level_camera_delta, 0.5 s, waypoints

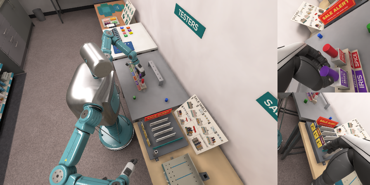R -75 927 53, 0 100 0, 54 0 84, 96, tips 15 -12 123, 24 105 124, 4 106 125. L 1 1000 894, 4 100 0, -75 3 66, 18, tips 15 -27 124, 24 -60 124, 5 -59 124. Base. Camera 1114, -2 83 56, 100 2 0

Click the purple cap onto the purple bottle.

R502499501500500500500t500500500i499500500m500500500 L499498501500500502485t503468488i498513495m500514494 B500500500
